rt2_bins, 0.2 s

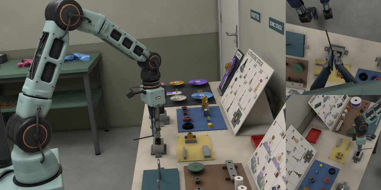R 465 157 81, 0 0 -100, -13 99 0, 3. Base. Camera 131 -1048 646, 23 92 -31, 96 -27 -10

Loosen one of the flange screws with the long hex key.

0 129 127 128 128 128 212 255 128 128 128
